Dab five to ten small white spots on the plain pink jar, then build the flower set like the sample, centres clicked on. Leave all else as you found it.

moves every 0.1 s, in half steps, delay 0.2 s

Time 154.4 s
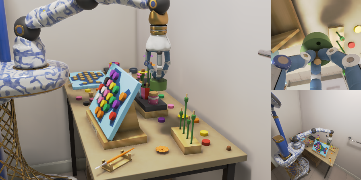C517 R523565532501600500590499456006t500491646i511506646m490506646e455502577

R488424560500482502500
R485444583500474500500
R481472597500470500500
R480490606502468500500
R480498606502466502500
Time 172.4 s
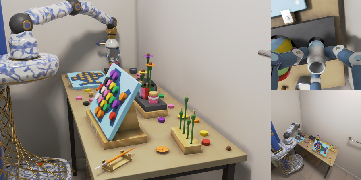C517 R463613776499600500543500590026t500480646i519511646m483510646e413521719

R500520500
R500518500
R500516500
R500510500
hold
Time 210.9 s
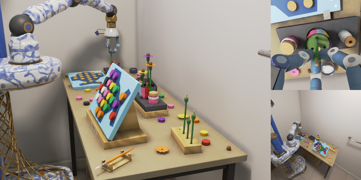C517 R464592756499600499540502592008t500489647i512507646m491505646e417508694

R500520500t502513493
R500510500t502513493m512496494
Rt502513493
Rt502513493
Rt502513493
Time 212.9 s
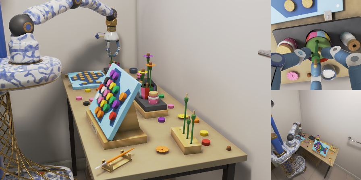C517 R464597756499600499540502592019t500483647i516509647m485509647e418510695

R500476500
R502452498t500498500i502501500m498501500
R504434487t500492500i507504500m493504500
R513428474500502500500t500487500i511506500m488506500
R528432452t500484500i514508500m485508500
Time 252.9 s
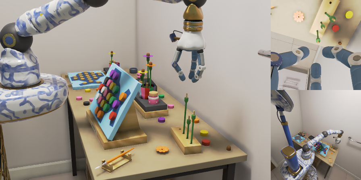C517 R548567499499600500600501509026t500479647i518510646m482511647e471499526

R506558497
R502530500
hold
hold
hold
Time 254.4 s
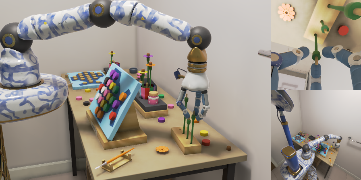C517 R552597497500600500600500509026t500479647i518510646m482511647e477516523

hold
Rt500503500i498499500m502498500
Rt500505500i496498500m504497500
Rm504497500
Rt500505500i496498500m505497500
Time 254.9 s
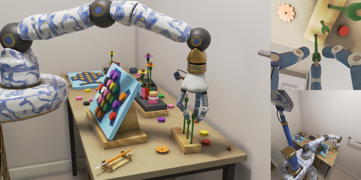C517 R552597497500600500600500509022t500481647i517509646m483509647e477516523

Rt500505500i496498500m505497500
Rt500505500i496498500m505497500
Rt500505500i496498500m505497500
Rt500503498i497498498m504498497
Rt500509495i488493493m513493492
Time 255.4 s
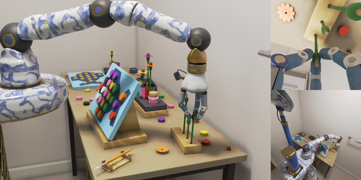C517 R552597497500600500600500509011t500487647i513508647m488506647e477516523

Rt500516490i480488486m520488485
Rt500518490i478487485m522487484
Rt500517490
hold
hold
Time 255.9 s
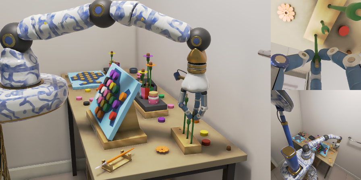C517 R552597497500600500600500509008t500489646i511507646m490506646e477516523

R500482500
R500464500
R500460500
R500466500
R500478500
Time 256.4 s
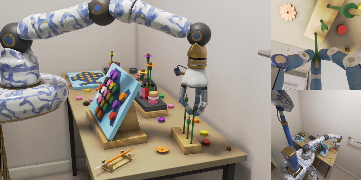C517 R552592497500600500600500509008t500489646i511507646m490506646e476514523

hold
hold
hold
R500474500
R500446502
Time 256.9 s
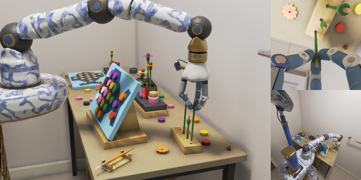C517 R552588497500600500600500509008t500489646i511507646m490506646e476513523

R497420505500502500500
R491404511500504500500
R487400522500508500500
R481404535500514500500
R469426553500522502500e468432547
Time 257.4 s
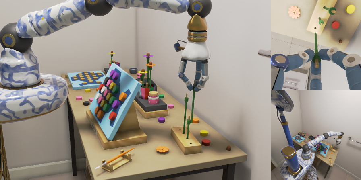C517 R550567499500600500600500505008t500489646i511507646m490506646e473503524

R457446569500530502500e456420565
R450472580500534500500
R449492584500536500500
R449500586498536502500
R449500586498536502500
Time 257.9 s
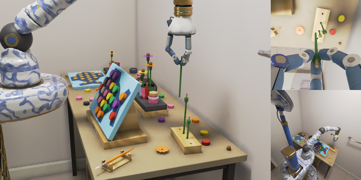C517 R539555518501600500597499478008t500489646i511507646m490506646e461483540

R449498584500536500500
R449498584500534500500
R451500583500534500500
R451500583500536500500
R451498581500536500500
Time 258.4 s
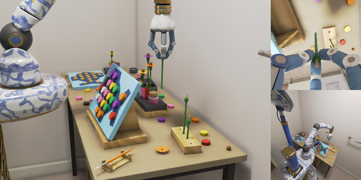C517 R527555539502600499586498449008t500489646i511507646m490506646e449473551

R449498584500536502500
R449500584498536502500
R453500581498534500500
R463500566500526500500
R474498544500520500500
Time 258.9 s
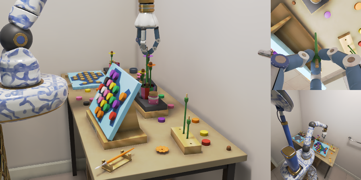C517 R513555562501600498564497424008t500489646i511507646m490506646e436467560

R487500522
hold
R500500500502500502500
hold
hold
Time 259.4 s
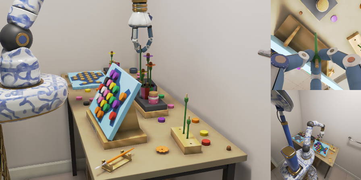C517 R509555571502600498555497416008t500489646i511507646m490506646e431465563

Ri478488485m520487486
B500503500
B500509500
B500515500
B500521500
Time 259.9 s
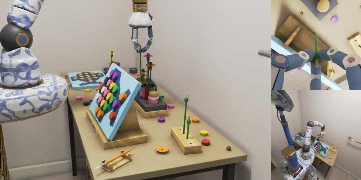C517 R508555572501600498555498416008t500489646i511507646m490505646e431466564

B501526500
B501531500
B500536499
B500541499
B501544500
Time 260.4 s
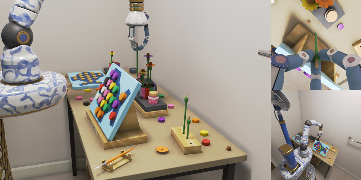C517 R505555585501600498555498416008t500489646i511507646m490505646e428466575

B501548500
B501550500
R498498500 B501552499
B501553499
B500554500
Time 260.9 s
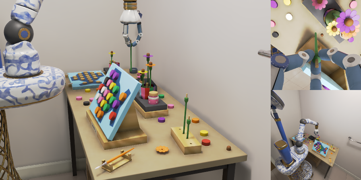C517 R497555609501600498555498416008t500489646i511507646m490505646e421466599

B500554500
B501552500
B501549499
B501547499
B500545500
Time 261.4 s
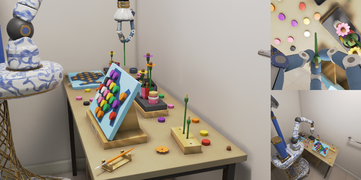C517 R489555639501600498555498416008t500489646i511507646m490505646e411465632

B500542500
B501537500
B501532500
B500527500
B500521499
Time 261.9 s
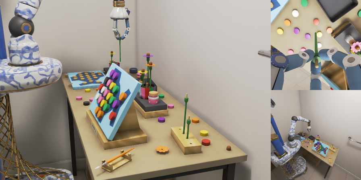C517 R483555658501600498555498416008t500489646i511507646m490505646e406465649

B500515500
B500509500
hold
hold
hold
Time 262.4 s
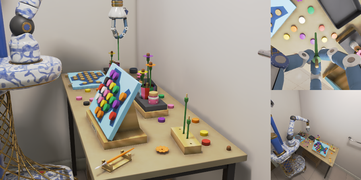C517 R480555667501600498554498416008t500489646i511507646m490505646e403465659

hold
R499500504
R499500522
R496500547
R494500574
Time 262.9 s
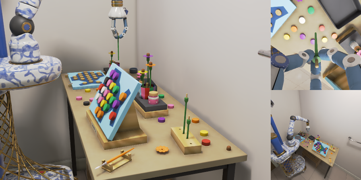C517 R480555668501600498554498416008t500489646i511507646m490505646e403466660

R492500592i479487485m521488486
R494500602
R494500600
R493500598
R492500600500500500500
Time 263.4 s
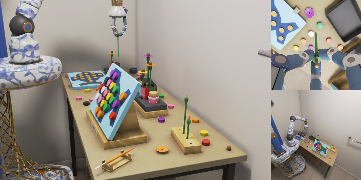C517 R479555690501600498554498416008t500489646i511507646m490506646e403469667

R494500600
R494500600
R494500600
R494500600
R494500602
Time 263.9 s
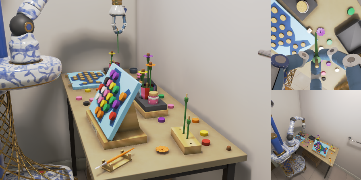C517 R477555721501600497554497416008t500489646i511507646m490506646e407480681

R494504602
R495516596
R494532590
R496558571
R499576549
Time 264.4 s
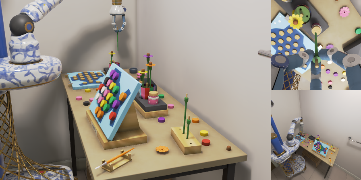C517 R475558747501600497554497416008t500489646i511507646m490506646e414500694

R500568526
R499548510
R500526502
hold
hold
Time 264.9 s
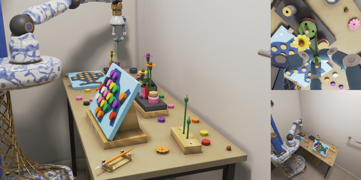C517 R475573754501600498554498416008t500489646i511507646m490506646e416511698

hold
R492516499498500500500
R484532498
R486532498
R492522499
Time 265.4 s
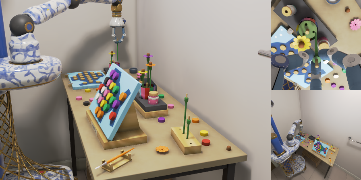C517 R473577754501600497554497416008t500489646i511507646m490506646e415509699

R498520498
R498518500
R498510500
hold
R500500500
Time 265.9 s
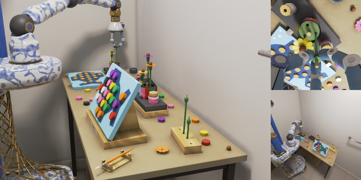C517 R472582754501600497554497416008t500489646i511507646m490506646e414509699

Rt501516491i478487484m520488486
R500502500
R500514500
R500526500
R500528500
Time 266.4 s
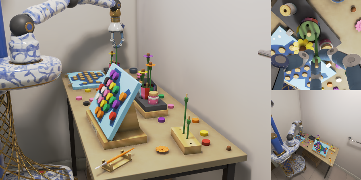C517 R472584754501600497554497416008t500489646i511506646m490506646e414510700

R500520500
R500510498
R500504498
hold
hold
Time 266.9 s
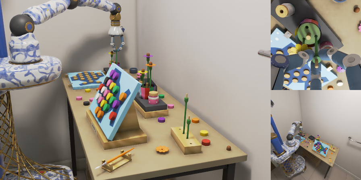C517 R472588754501600497554497416008t500489646i511506646m490506646e414511700

Rt500508496i488493493m511493494
Rt500501500i499500500m501500500
Rt500499500i501500500m499500500
Rt500499500i501501500m499501500
R500500500t500498499i501501499m498501499
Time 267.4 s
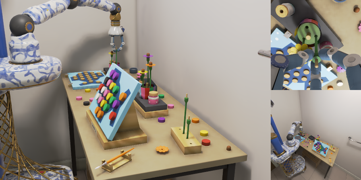C517 R472588754501600497554497416010t500488646i512507646m489506647e414511700

Rt500497499i502501499
Rt500496499i503502499m497502499
Rt500497500i503501500m497502500
Rt500498501i501501501m497502501
Rt500498501i501500501
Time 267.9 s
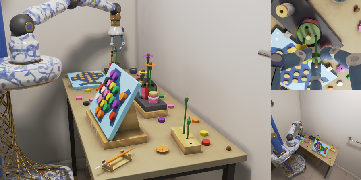C517 R472588754501600497554497416018t500483645i515509645m486508646e414511700

hold
hold
R500476500m499500500
R500452498t500497500i503502500m497502500
R502436484t500491500i507505500m492505500
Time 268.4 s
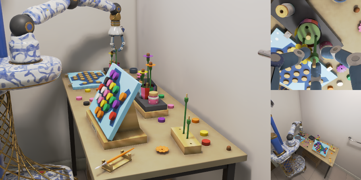C517 R472588754501600497554497416021t500481646i516509646m484509647e414511700

R506434467500498500500t500486500i512507500m488507500
R512444438500496500500t500486500i513507500m487507500e482432474
R516460409500494500500
R516472395500492500500
R518482393500492500500
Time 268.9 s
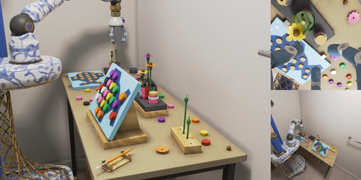C517 R474572744501600498556497417049t500467647i528516646m472516647e411499696

R520486392498494500500
R519486390498492502500
R518484393500492502500
R518486393500492500500
R518486393498492500500
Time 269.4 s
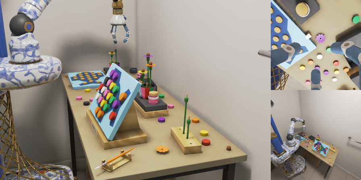C517 R479567712501600499563498422056t500464646i531518646m469518647e409479679

R518486395498492500500
R520486394500494500500
R520486392500494502500
R518486395500492502500
R518484393500492500500
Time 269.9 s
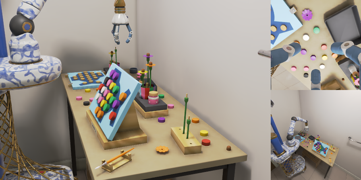C517 R483564685501600499567498426056t500464646i531518646m469518647e409472668

R518486393498492500500
R520486394498492500500
R520486392500494500500
R518486393500494500500
R518486395500492500500
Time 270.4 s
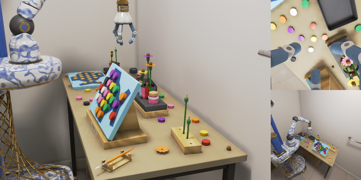C517 R488560655501600499573499432056t500464646i531518646m469518647e411469656

R520486396500492500500
R520486394500492500500
R520486392500492500500
R518486393500492500500e528518466
R518486393500492500500
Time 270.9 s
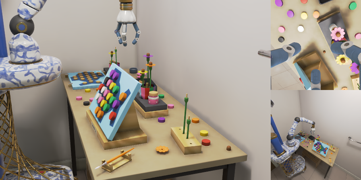C517 R493556626500600500578499437056t500464646i531518646m469518647e416469645

R520488394500494500500
R519486390500494500500
R518486395500492498500
R516486399500492498500
R513490417500494500500
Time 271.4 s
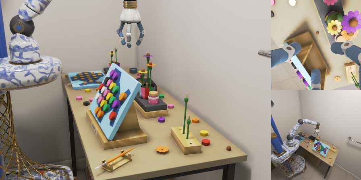C517 R498553596500600500582500443056t500464646i531518646m469518647e425476633

R510494440498496500500
R506496471
hold
hold
R500500500
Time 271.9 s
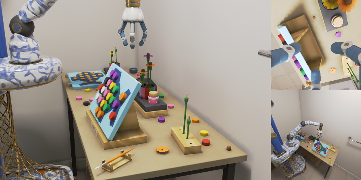C517 R501551580500600500584500446056t500464646i531518646m469518647e431483622

hold
B500496500
B500490500
B500482500
B499475500
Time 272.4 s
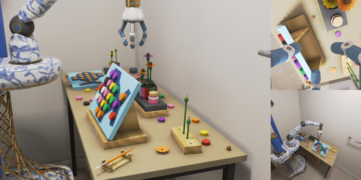C517 R501551579500600499584500446056t500464646i531518646m469518647e431483621

B499469500
B499463500
B499458499
B499454499
B499450500
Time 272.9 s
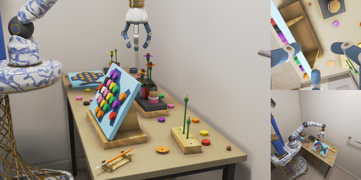C517 R505551563500600499584500446056t500464646i531518646m469518647e435483607

B499447500
B499447500
B499447499
B499448499
B499449500
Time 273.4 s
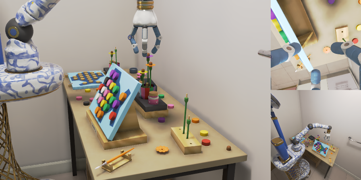C517 R513551536500600500584500446056t500464646i531518646m469518647e442483581

B499452500
B499455500
B500460500
B500465500
B499471499
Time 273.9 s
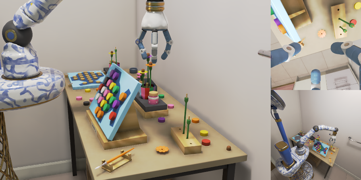C517 R520551510500600500584500446056t500464646i531518646m469518647e449483555

B499478500
B500486500
B500493500
hold
hold
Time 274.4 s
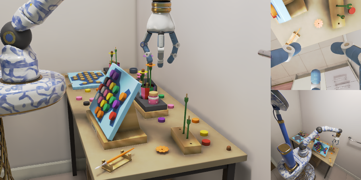C517 R523551498500600500584500446056t500464646i531518646m469518647e453483541

hold
hold
hold
R500520500
R502546500
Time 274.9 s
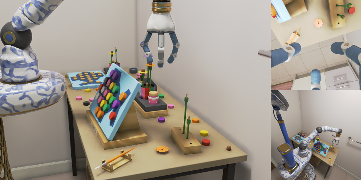C517 R523551498500600500584500446056t500464646i531518646m469518647e453483540

R502570500
R502586500
R502594500
R504596499
R504596499
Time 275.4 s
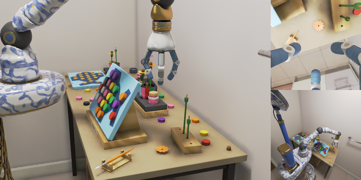C517 R524567498500600500584500446056t500464646i531518646m469518647e456486540

R502594500
R502594500
R502594500
R502594500
R502588500
